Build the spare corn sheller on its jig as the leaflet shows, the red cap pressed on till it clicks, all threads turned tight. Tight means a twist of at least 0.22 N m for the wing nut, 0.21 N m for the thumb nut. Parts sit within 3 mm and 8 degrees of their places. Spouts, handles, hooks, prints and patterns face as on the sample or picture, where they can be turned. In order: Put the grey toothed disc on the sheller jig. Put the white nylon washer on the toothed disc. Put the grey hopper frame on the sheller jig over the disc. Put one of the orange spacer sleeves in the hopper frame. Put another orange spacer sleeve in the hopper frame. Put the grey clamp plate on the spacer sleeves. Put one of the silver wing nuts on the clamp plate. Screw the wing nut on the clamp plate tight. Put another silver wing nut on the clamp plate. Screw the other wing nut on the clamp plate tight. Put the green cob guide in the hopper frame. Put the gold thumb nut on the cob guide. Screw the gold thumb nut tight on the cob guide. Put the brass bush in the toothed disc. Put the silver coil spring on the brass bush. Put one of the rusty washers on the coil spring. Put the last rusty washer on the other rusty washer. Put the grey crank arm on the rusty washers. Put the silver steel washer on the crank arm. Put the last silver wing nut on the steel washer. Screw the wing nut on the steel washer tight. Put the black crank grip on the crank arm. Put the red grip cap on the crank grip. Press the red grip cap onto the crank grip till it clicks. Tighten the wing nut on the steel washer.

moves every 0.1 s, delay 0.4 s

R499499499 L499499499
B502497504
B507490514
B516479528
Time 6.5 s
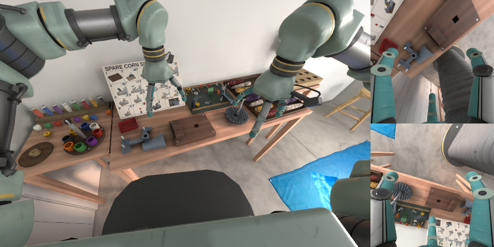C550 R557574322500600500401500489142t500418647i571541647m429541647e620538301 L477575344500600500599500511142t500582647i571459647m429459647e416519310 E494549

B524468543
R503501503 B531459555
B537453564
B541448570
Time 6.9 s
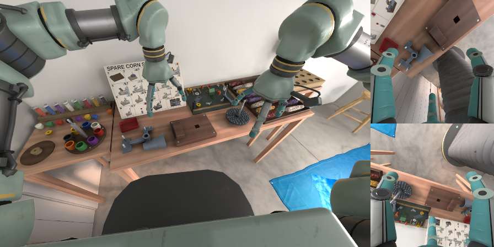C550 R557573324500600500401500488142t500418647i571541647m429541647e621538302 L477574345500600500599500512142t500582647i571459647m429459647e417519311 E494549

L499498498 B543446573
B543447573
B541450570
B536455563
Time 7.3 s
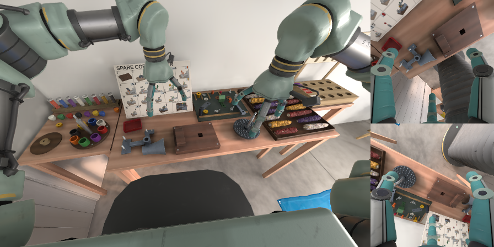C549 R562575323500600500401500488142t500418647i571541647m429541647e624540298 L482576344500600499599500513142t500582647i571459647m429459647e421521308 E494549

B530461554
B523470542
B515480528
B507490513
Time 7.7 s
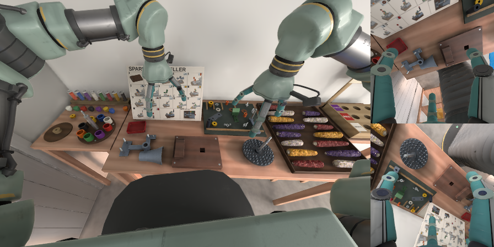C549 R558573325500600499401500487142t500418647i571541647m429541647e620537301 L478573345500600499599500513142t500582647i571459647m429459647e417518309 E494549

hold
hold
hold
hold
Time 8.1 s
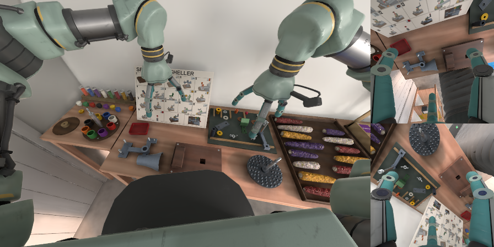C550 R558572322500600499401500489142t500418647i571541647m429541647e619536300 L478572344500600499599500511142t500582647i571459647m429459647e415517308 E494549

hold
R500499500 L500499500
hold
Re498501501 Le501502499
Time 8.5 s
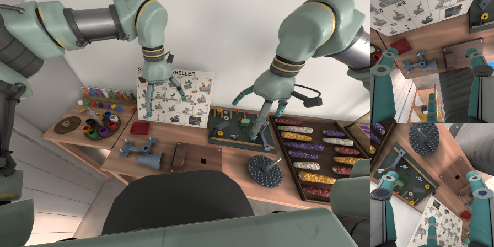C549 R557573322500600500401500489142t500418647i571541647m429541647e620538303 L477574344500600500599500511142t500582647i571459647m429459647e416519310 E494549

Re498503501 L498497498e502504499
Re497505501 Le504506498
Re497506501 Le505507497
Re496506501 Le505507496
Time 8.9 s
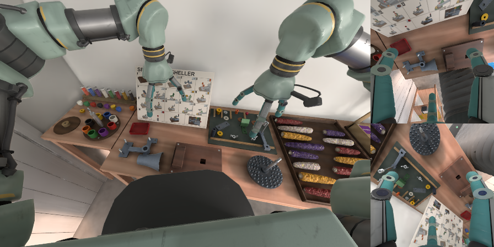C549 R558571322500600499401500490142t500418647i571541647m429541647e620536301 L478572344500600499599500511142t500582647i571459647m429459647e417517310 E494549

R499497499e496507500 Le505508496
Re495507500 Le505509495
Re495508500 Le506510495
Re495508499 Le507510494
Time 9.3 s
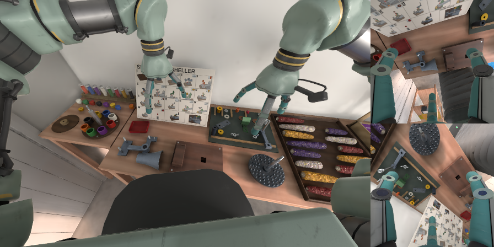C549 R557569321500600500401500488142t500418647i571541647m429541647e619534302 L477569341500600500599500513142t500582647i571459647m429459647e417516305 E494549

Re495507498 Le508510494
Re495507498 Le508511494
Re495507497 Le508511494
Re494507497 Le508511494
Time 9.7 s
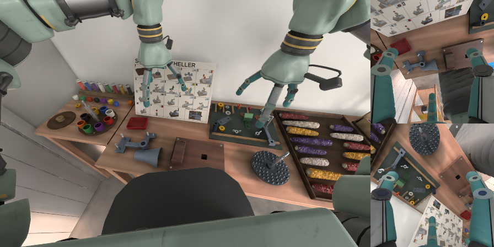C550 R556562321500600500400500490142t500418647i571541647m429541647e616531300 L476563343500600499599500510142t500582647i571459647m429459647e416512307 E494549

Re494507497 Le509511493
R499499498e494507496 Le510512493
Re494507495 L499499498e510512493
Re494505495 Le510511494
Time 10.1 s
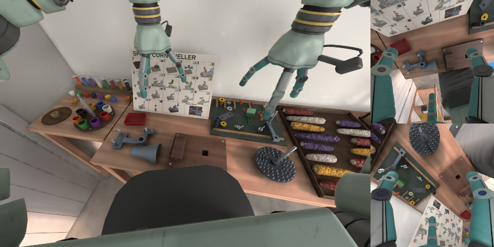C550 R559553322500600500401500489142t500418647i571541647m429541647e618523300 L479553344500600500599500511142t500582647i571459647m429459647e422506305 E494549

R499499499e495504496 L499499498e508509495
Re496503497 Le507507497
L499500499
Re498503500 Le505504499
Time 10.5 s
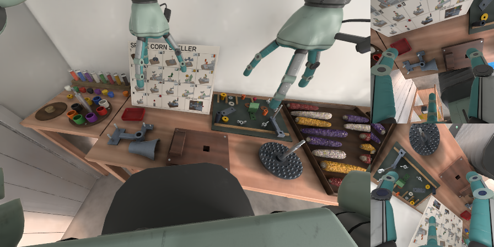C550 R559541323500600500401500489142t500418647i571541647m429541647e616514299 L479542345500600500599500511142t500582647i571459647m429459647e424498303 E494549

hold
hold
hold
hold
